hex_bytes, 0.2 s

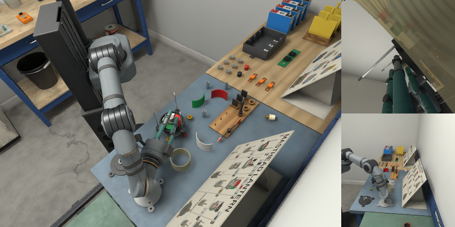R -87 732 555, 34 -1 94, -1 100 1, 37. Base. Camera 1667, -9 78 61, 99 12 0

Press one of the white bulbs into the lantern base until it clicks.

800800800800800800AA4800800800
